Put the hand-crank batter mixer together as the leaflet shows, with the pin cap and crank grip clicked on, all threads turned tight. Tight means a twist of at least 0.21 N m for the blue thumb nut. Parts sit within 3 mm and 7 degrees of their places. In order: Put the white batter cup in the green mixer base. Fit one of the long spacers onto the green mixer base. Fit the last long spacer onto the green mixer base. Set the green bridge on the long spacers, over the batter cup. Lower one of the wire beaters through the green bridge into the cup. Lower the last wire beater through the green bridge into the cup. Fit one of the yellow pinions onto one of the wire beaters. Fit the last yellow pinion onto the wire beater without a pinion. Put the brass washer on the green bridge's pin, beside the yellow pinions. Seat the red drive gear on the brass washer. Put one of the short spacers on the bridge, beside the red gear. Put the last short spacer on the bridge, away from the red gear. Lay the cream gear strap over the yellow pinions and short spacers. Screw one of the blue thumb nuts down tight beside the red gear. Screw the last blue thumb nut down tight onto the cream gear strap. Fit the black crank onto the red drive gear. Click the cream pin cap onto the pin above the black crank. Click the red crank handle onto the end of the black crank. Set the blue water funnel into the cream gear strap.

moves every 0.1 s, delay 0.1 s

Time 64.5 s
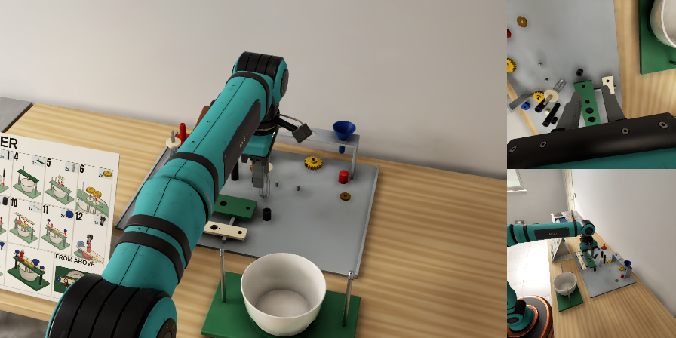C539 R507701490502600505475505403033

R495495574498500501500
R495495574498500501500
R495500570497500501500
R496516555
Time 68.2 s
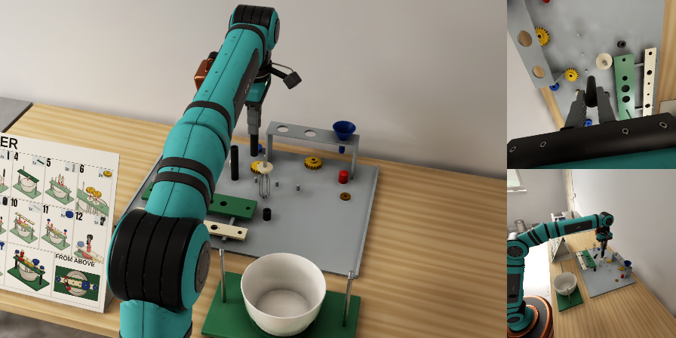C539 R503694519500600500476500403017

R489477430
R488480429
R488481429
R488482428
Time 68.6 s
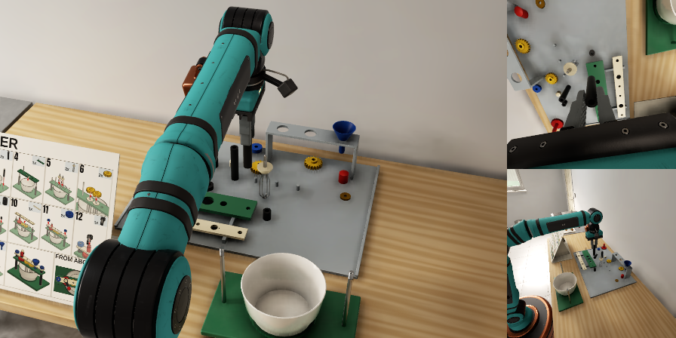C539 R499687496500600500476500403017

R488481428
R488481428
R488481428
R488481428
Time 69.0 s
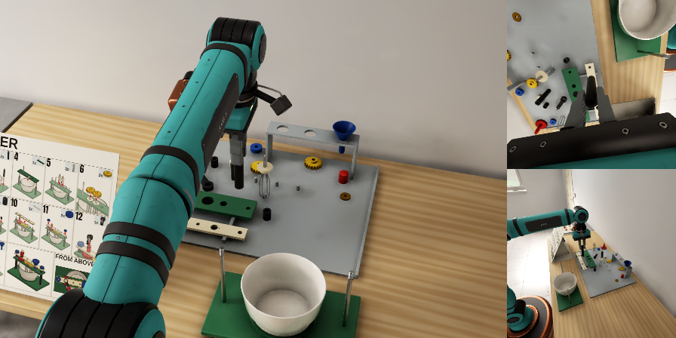C539 R496682476500600500476500403017

R488481428
R487481429
R488484431
R490494440
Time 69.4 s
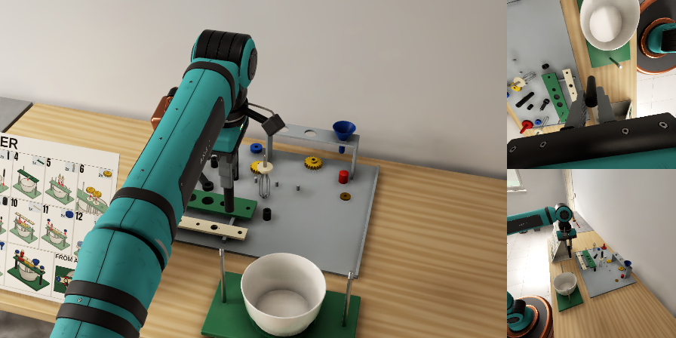C539 R491676453500600500476500403017

R492506452
R495516471
R497520485
R499515495
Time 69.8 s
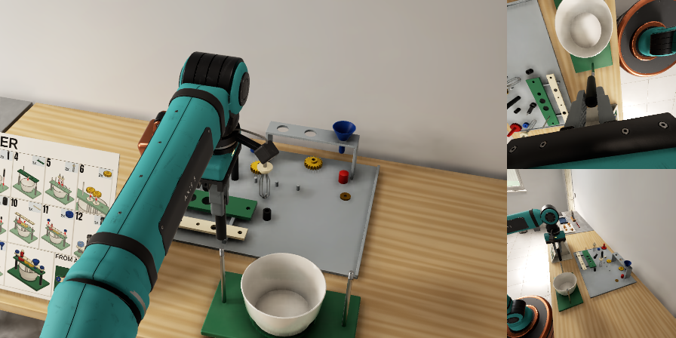C539 R489679439500600500476500403017

hold
hold
hold
hold
R500500499
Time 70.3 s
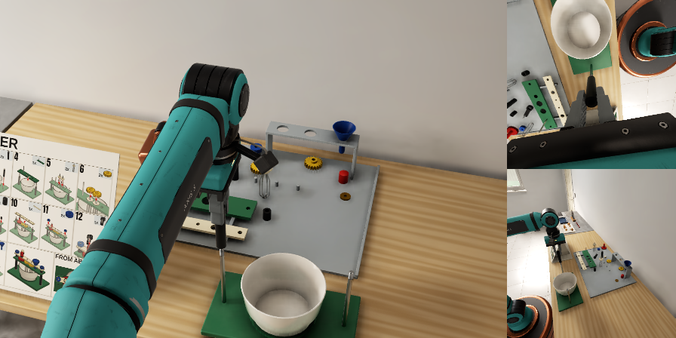C539 R489681438500600500476500403017

R500502498
R500504498
R500505498
R500505499
R500506499
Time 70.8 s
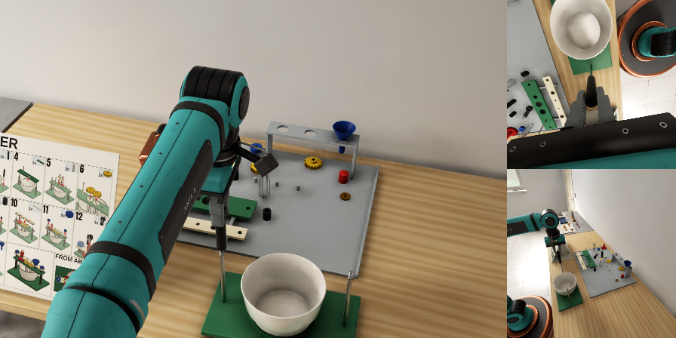C539 R489683438500600500476500403017

R500506499
R500506499
R500505499
R500505499
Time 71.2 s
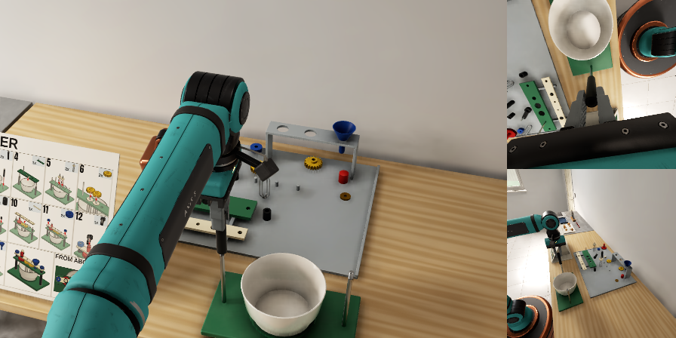C539 R489685438500600500476500403017

R500505499
R500505499
R499504499
hold
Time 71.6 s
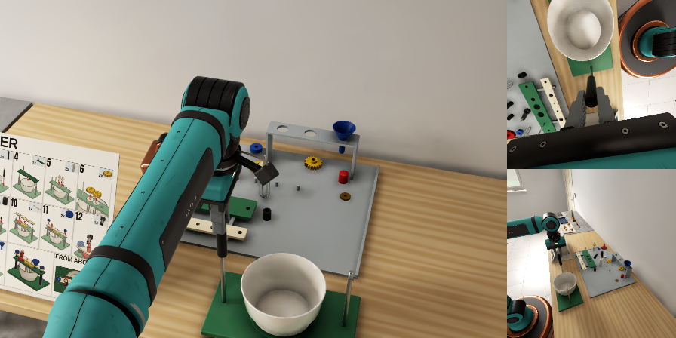C539 R489687438500600500476500403017

hold
R500499499
hold
hold
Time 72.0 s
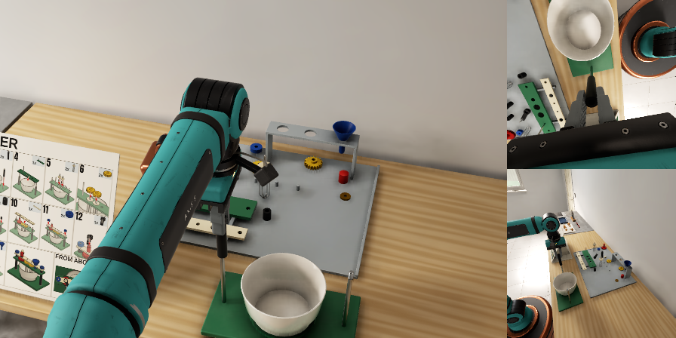C539 R489687438500600500476500403017

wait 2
R499499499
hold
R499500498
R499500497
R500500497
R501499498
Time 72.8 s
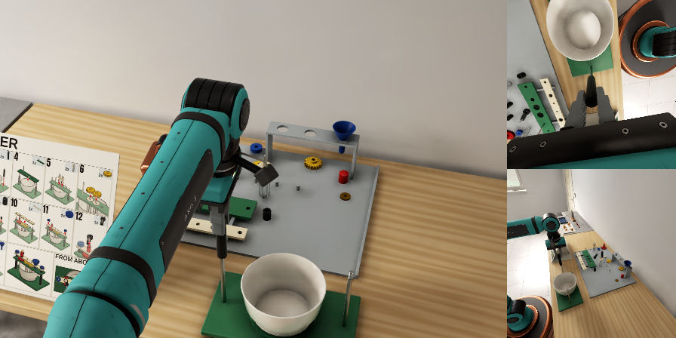C539 R489687438500600500476500403017

R501499500499501500500
R501499501
R500499502
R498499501
